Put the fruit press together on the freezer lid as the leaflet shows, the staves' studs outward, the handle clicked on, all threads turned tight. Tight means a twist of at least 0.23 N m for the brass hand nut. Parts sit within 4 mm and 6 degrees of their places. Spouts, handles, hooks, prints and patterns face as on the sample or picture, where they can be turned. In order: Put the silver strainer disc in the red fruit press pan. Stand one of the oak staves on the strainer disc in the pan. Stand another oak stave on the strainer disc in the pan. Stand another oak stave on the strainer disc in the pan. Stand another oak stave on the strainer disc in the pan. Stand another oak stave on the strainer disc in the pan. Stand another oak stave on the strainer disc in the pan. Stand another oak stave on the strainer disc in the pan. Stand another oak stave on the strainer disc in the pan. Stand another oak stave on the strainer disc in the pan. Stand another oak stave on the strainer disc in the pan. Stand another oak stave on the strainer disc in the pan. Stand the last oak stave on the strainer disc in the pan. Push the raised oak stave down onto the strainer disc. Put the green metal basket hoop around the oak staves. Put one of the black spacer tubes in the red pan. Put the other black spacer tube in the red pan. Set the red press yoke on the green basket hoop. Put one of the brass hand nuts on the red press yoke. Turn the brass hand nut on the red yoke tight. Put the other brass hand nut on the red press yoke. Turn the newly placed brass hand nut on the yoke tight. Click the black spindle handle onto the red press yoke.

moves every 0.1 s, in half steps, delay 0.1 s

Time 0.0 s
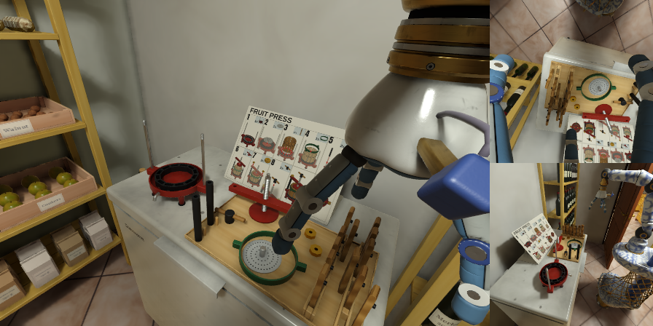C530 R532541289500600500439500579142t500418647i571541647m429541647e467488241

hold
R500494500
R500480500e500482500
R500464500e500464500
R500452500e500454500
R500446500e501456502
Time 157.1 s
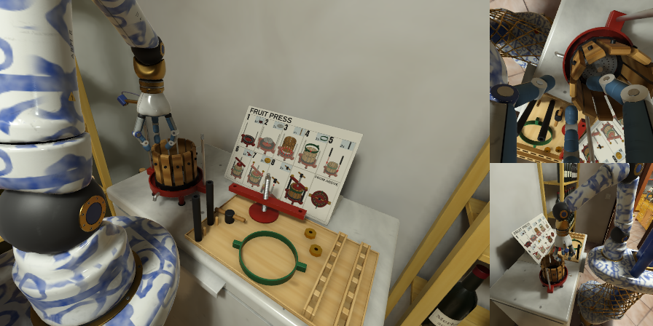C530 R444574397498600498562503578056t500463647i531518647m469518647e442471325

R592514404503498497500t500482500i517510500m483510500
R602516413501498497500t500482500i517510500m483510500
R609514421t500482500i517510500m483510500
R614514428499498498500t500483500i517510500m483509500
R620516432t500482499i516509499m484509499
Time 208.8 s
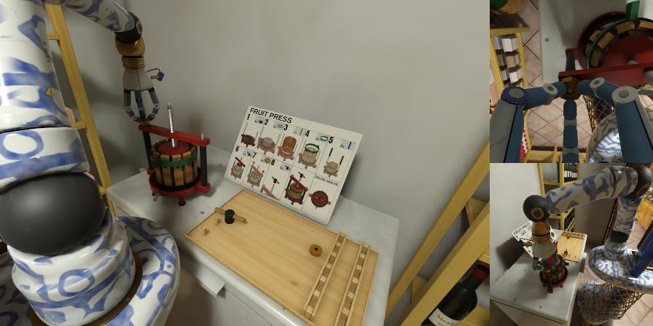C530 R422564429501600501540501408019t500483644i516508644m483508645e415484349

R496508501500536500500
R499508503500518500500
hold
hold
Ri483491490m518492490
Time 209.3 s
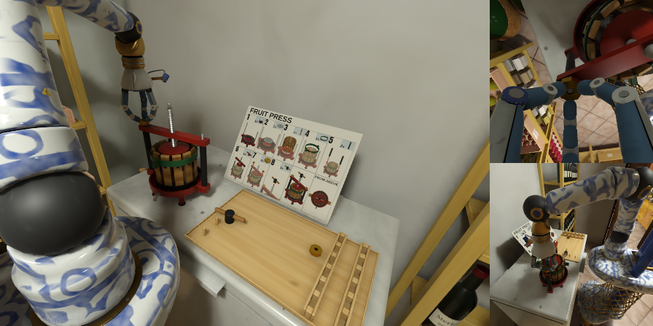C530 R422564429501600501519500402019t500483644i516508644m483508645e414484349

R499506503t500504497i489495494m512495494
Rt500494501i501502500m500502499
Rt500487503i510507502m491507502
Rt500485503i511508502m490508502
R498504501501498502500t500487503i513508503m489508503
R497500499501482502500t500496500i506503501
R499498498500458500500i501501500m498501500
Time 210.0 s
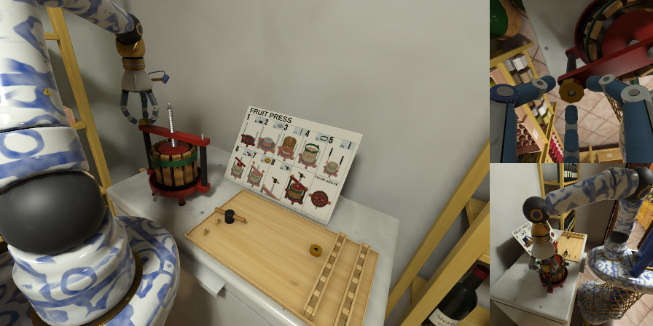C530 R422564429500600501524501403047t500468647i527516646m473516647e415484349

R502500499500426500500t500502500i499499500m501499500
R500502500500400500500
R500500500500388500500
R500500500500384500500
R500500500500382500500
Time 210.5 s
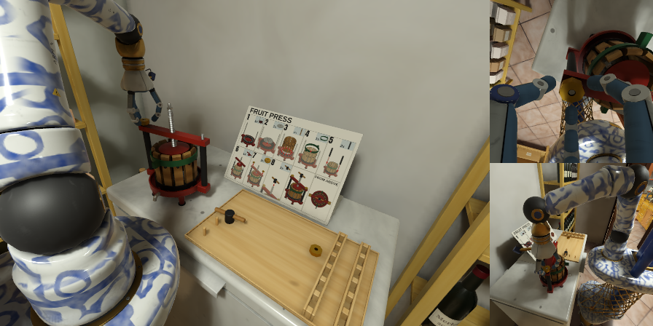C530 R422565429500600501590500456045t500470647i527515646m474515647e420483349

R502500499500382500500
R502498499500382500500
R500500500500382500500
R500500500500382500500e511498502
R500500500500382500500
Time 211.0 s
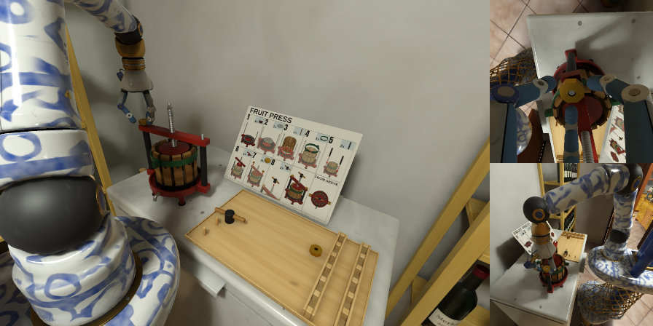C530 R422565429500600501581499558045t500470647i527515646m474515647e425481349

R500498500500382500500
R502498499500382500500
R500500500500382500500
R500500500500382500500
R500500500500384500500
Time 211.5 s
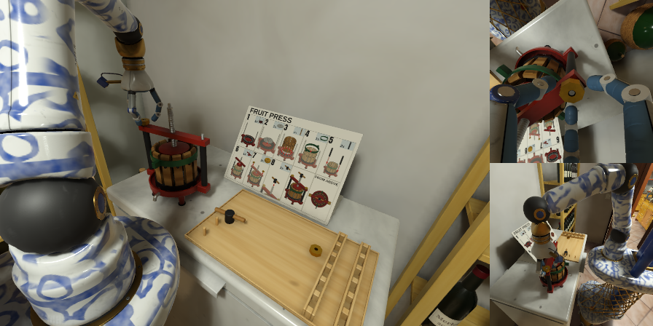C530 R422565429500600501487499599045t500470647i527515646m474515647e430481350

R502500499500384500500
R500500500499382498500
R500500500499384498500
R500500500500384500500
R502500499500382500500
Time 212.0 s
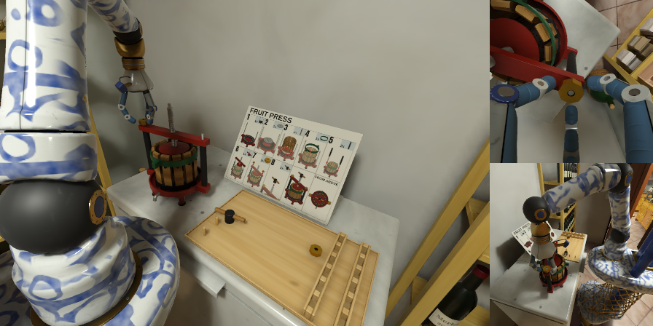C530 R422565429500600501407500536045t500470647i527515646m474515647e435481351

R502500499500384500500e510500503
R500500500500382500500
R498498501500384500500
R500498500500390500500t500503500i498499500m503498500
R502500499500414500500t500509500i493496500m508496500
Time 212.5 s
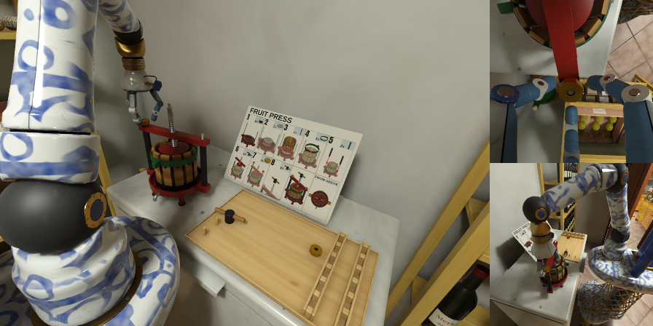C530 R422565429500600500423500436044t500470647i526515646m474515647e438481351

R502500499500440500500t500512500i490494500m510494500
R500500500500470500500t500502499i498499499m503498499
R500500500500490500500t500506497i491495496m510494495
Rt500512494i486492492m517490490
R500498500500504500500t500512495m516491492
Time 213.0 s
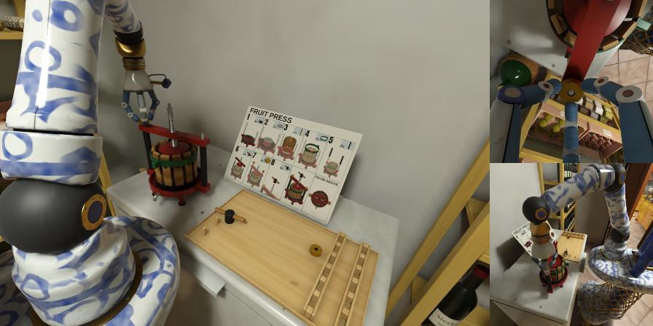C530 R422565429500600500444500417027t500479646i519511645m481511646e440481352

R500498500500520500500i488493494m514492493
R500500500500542500500
R502500499500574500500
R502500499500602500500
R500500500500614500500t500512495i486492493m515489492
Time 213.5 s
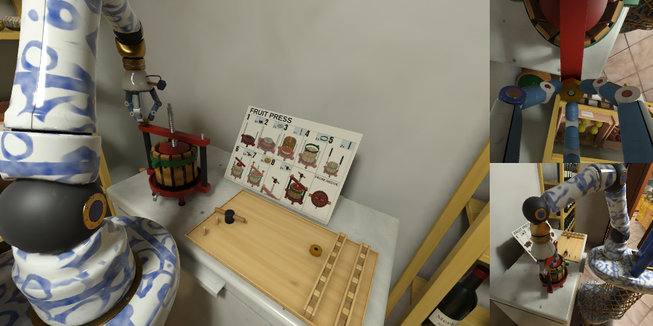C530 R422565429500600500411500455026t500479645i518510645m482511646e438481352

R499500498500618500500t500513494i484491492m517488490
R499502498500618500500t500515493i482490490m519487489
R500502500500618500500
R502502499500620500500i483490491e477500496
R502502499500618500500
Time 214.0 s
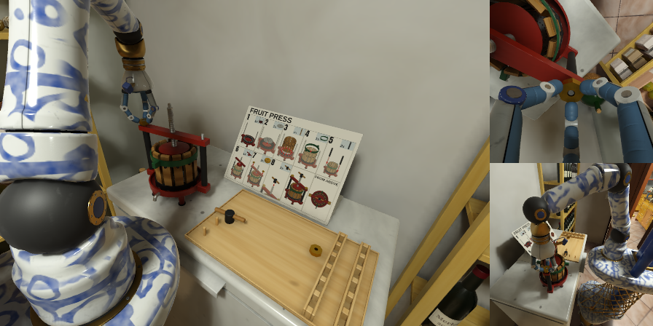C530 R422565429500600501419500558025t500479645i518510645m482511646e433481351

R499502498500618500500
R499502498500618500500
R499502498500618500500
R500502500500618500500
R500502500500620500500
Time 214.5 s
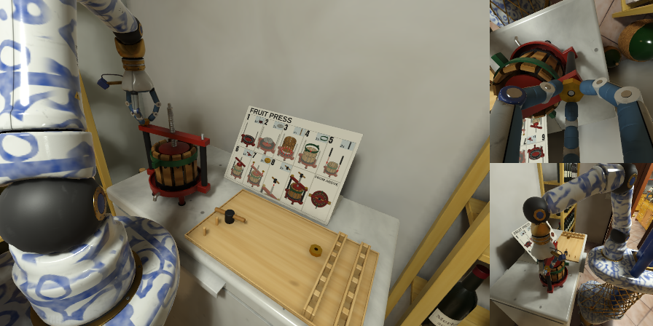C530 R422565429501600501513499599025t500479645i517511645m482511646e429481350

R499502498500620500500
R499502498501616502500
R499502498501616502500e476504498
R499502498500618500500
R499502498500618500500
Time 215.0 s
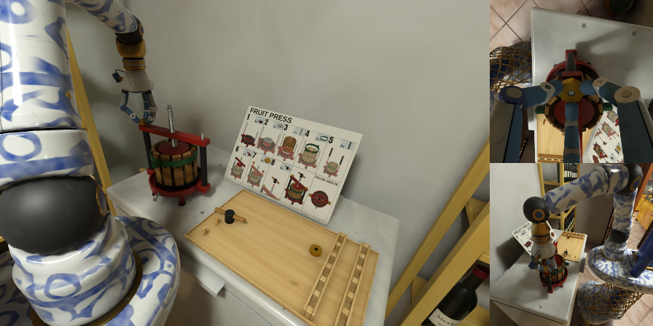C530 R422565429500600501594499535025t500480645i518510645m482511646e423482349

R500502500500618500500
R500502500500618500500
R498502501500618500500
R500502500500618500500
R500502500498616501500m518486489
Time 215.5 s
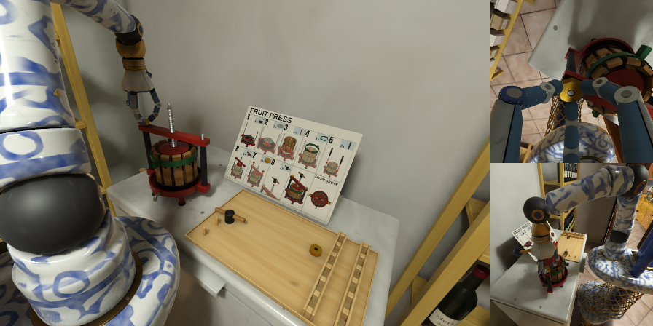C530 R422565429500600501575500433025t500479645i518510645m482511646e418483349

R500502500498610501500i484491491m517487490
R500502500500590500500e475508501
R500502500500562500500
R498502501500532500500t500510496i490493495m512490494
Rt500509497i491494496m510491495
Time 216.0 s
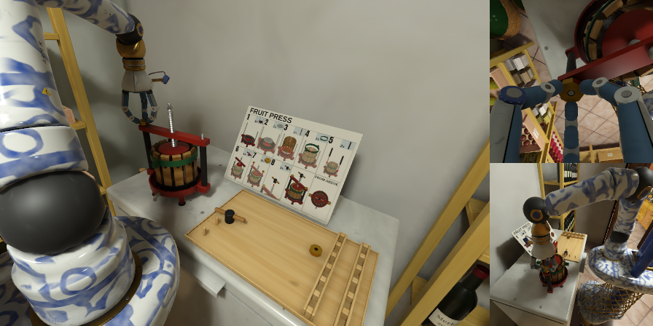C530 R422565429500600501515501401025t500479645i518510645m482510646e414485349

hold
R500502500
Rt500507497i492495497m509493496
Rt500503499i497498499m503497499
R500500500t500499500i501500500m499500500
Rt500499500i501501500m499501500
Rt500498500i502501500m498501500
Rt500498500i502501500
R500500500500496500500t500494500i505503500m494503500
R500500500500480500500t500494500i506503501
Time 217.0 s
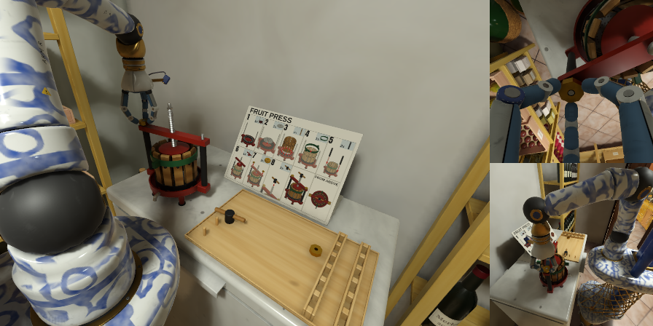C530 R422565429500600501515501401032t500476646i521512646m479512646e414485349

R500500500500458500500i504503501
R500500500500426500500
R500498500500400500500i501501500m499501500
R500498500500388500500
R502498499500384500500i501500500
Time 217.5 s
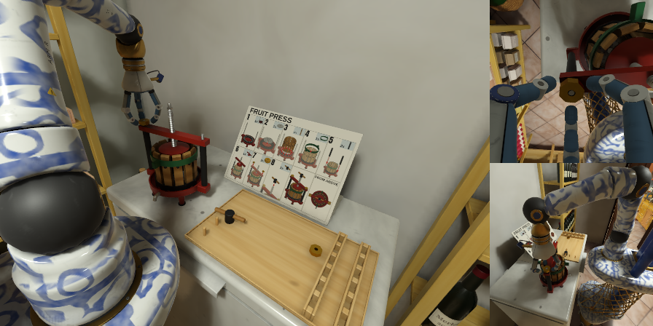C530 R422565429500600500569500427044t500470646i526515646m474515646e418483349

R502500499500382500500
R500500500500382500500
R500500500500382500500
R500500500500382500500
R500500500500382500500
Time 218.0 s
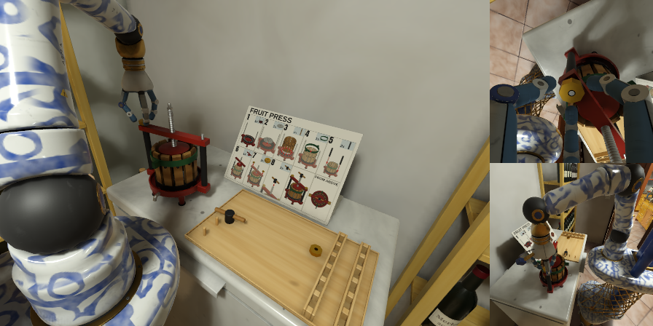C530 R422565429501600500597499526044t500470646i526515646m474515647e424482350

R500498500500382500500e513498500
R500498500500382500500
R500500500500384500500
R500500500500384500500
R502500499500382500500
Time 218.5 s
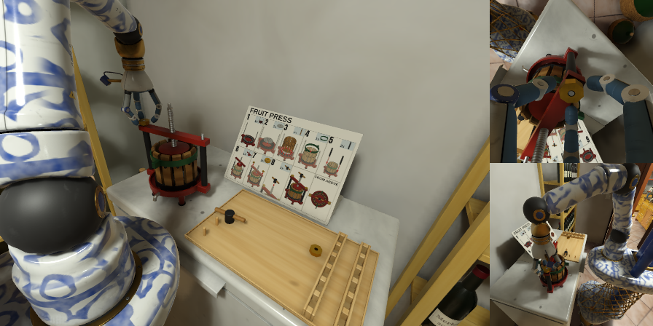C530 R422565429501600501524499597044t500470646i526515646m474515647e429481350

R499498498498382501500
R500500500498382501500
R500500500500382500500
R500500500500384500500
R502498499500382500500
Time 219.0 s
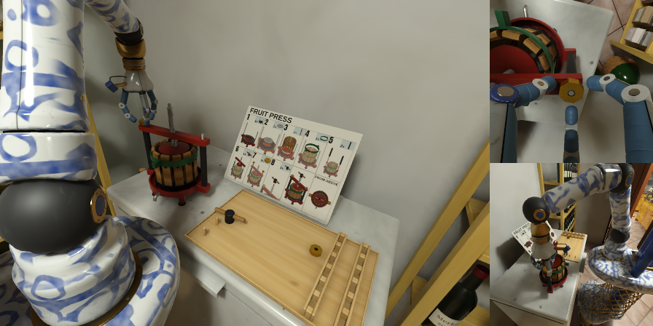C530 R422565429500600501425500567044t500470646i526515646m474515647e434481351

R500500500500382500500
R500500500500382500500e509500501
R500500500500384500500
R500500500500384500500
R502500499502390499500t500502500i498499500m502499500
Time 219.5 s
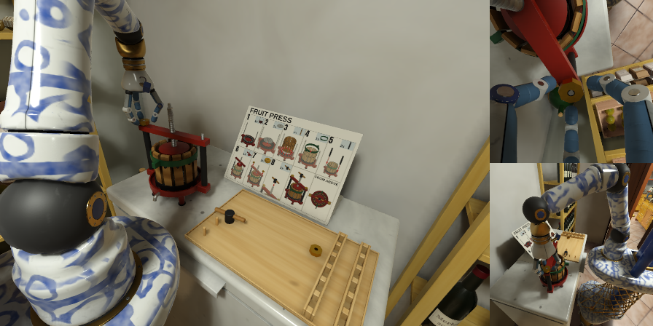C530 R422565429500600500406500466044t500470646i526515646m474515647e437481352

R502498499502412499500t500508500i493496500m507496500
R499498498500440500500t500511500i490494500m510494500
R500500500500470500500t500501500i498499500m502499500
R500500500500490500500t500506497i491495496m509495496
Rt500511495i486492493m515491492
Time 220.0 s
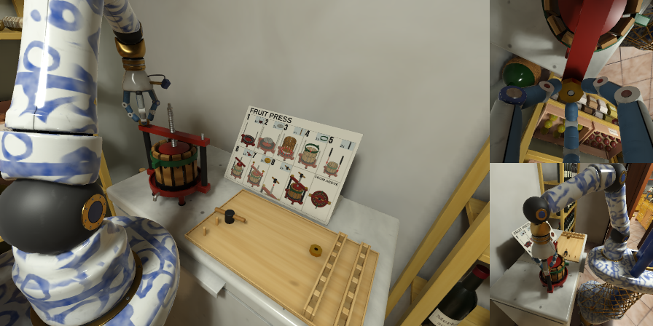C530 R422565429500600501440501420031t500477646i520512647m479512647e440481352

R500500500500504500500t500515494i482490491m519489490
R500500500500520500500
R500500500500542500500t500509496i489493494m512492494
R500502500500574500500t500504498i494497497m506495497
R500502500500600500500t500502500i497498499m503497499
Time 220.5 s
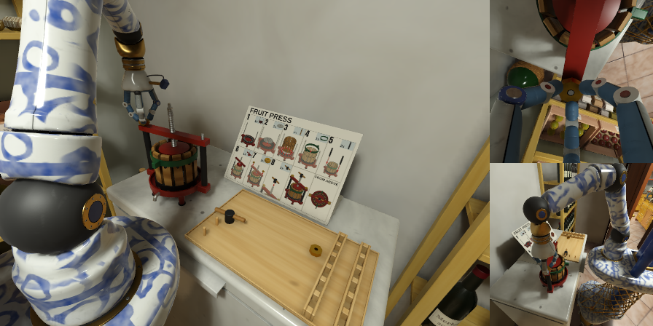C530 R422565429500600501425501434025t500479645i517510645m483511645e438481351

R500502500500614500500
R500502500500618500500t500503499
R502504499500618500500
R502504499501618502500
R502502499500616500500
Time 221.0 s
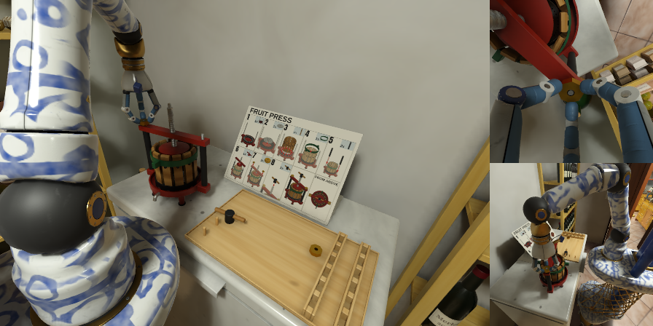C530 R422565429501600501405500532027t500479646i518511646m481511646e434481351

R502502499498618501500e477502500
R500504500498618501500
R500504500500616500500
R502504499500618500500
R501504497500618500500
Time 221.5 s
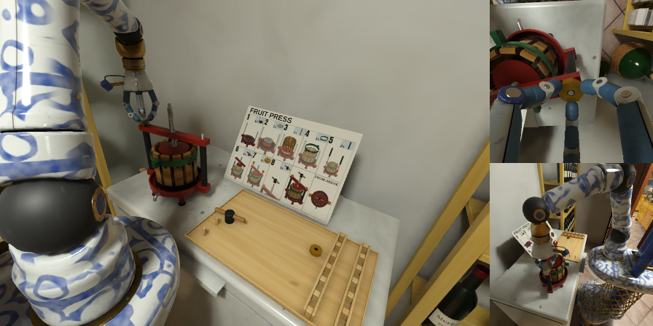C530 R422565429500600501482499598027t500478646i518511646m482512646e429481350

R501504497500620500500
R499504498500618500500m504495498
R499504498500618500500
R499504498500618500500
R499504498500616500500e474504499
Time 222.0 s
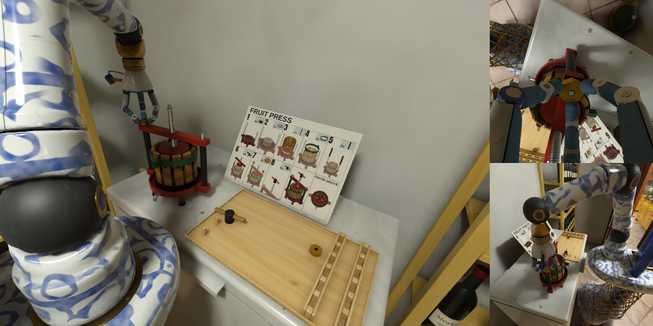C530 R422565429501600501579499562027t500479645i518511646m482512646e425481350

R499504498500618500500
R497504499500618500500
R499504498500616500500
R499504498500616500500
R498504501500618500500
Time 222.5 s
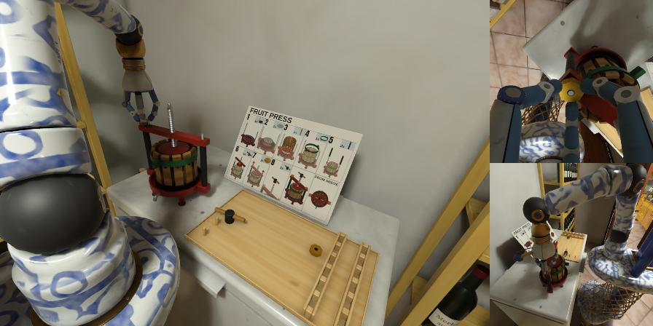C530 R422565429501600501592500460027t500478646i519510646m482511646e419483349

R498504501500616500500
R498504501500610500500
R498504501500590500500i495499498m503494498e475510501
R500502500500560500500
R500504500500530500500
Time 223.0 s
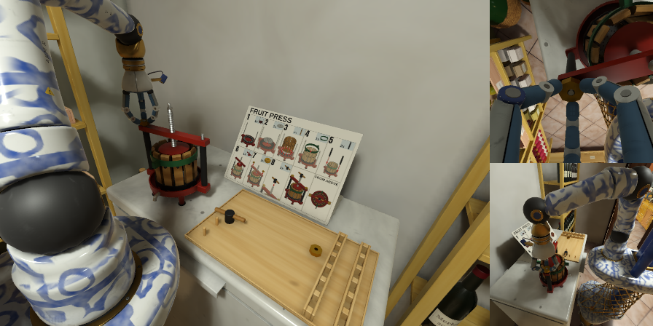C530 R422565429501600501523501403027t500478646i519509646m483512646e414484349

Ri493501498m501493498
R500502500500502500500
hold
Rt500503499i495501499m501496499
Rt500501500i498500500m500498500
Rt500499500i501500500m500501500
Rt500498500i501501500m499501500
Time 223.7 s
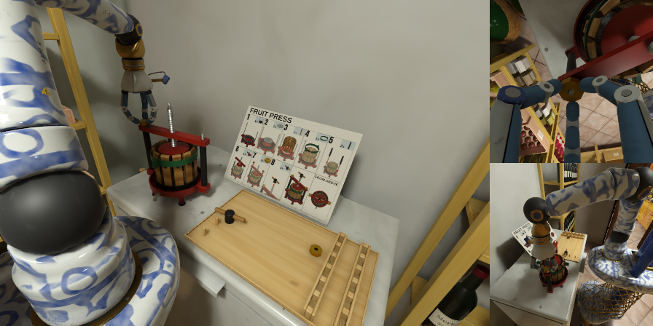C530 R422565429501600501514501401028t500478646i520509646m482513646e413484349

Rt500498500i501501500m498501500
Rt500497500i502502500m497501500
R500500500500496500500t500495500i504504500m494502500
R500498500500482500500t500495500i505504500m494502500
R500498500500460500500t500496501i504504501m495501501
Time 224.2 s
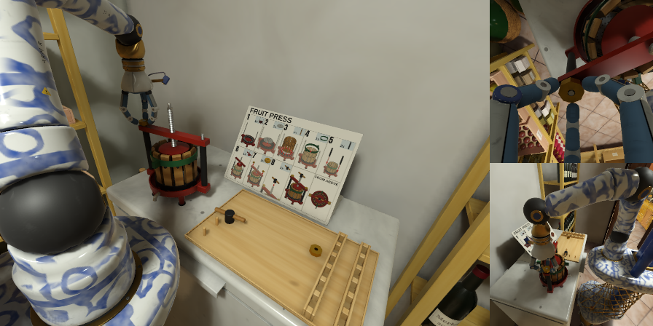C530 R422565429501600501519501402039t500472646i524512646m478515645e414484349

R500500500500428500500m496500501
R503500501500402500500
R502500499500392500500
R500498500500388500500
R500498500500386500500
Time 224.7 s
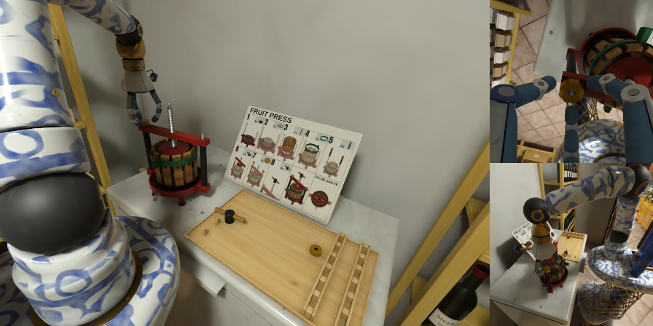C530 R422565429501600501586500450044t500470647i526515647m474515646e419483349

R500500500500392500500t500503500i497499500m502499500
R502500499500414500500t500509500i492496500m507496500
R502500499500444500500t500511500i490494500m510494500
R500500500500472500500t500504498i495497498m505497498
Rt500513494i484491491m516491492
